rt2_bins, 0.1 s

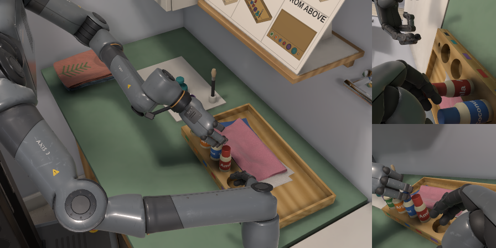R 527 -326 142, -42 67 -61, 85 52 -1, 68, tips 16 5 124, 27 89 125, 6 89 125, -13 40 67. L 564 -129 134, 63 18 -76, -25 97 2, 32, tips 17 -22 123, 26 -70 125, 6 -71 125, -13 -42 61. Camera 261 -930 991, 19 70 -69, 96 -27 -1

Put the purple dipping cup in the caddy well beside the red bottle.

0 128 128 128 128 128 128 73 128 128 128 128 128 128 128 128 128 128 128 128 124 129 132 125 133 138 173 128 128 128 128 128 128 128 128 128 128 128 129
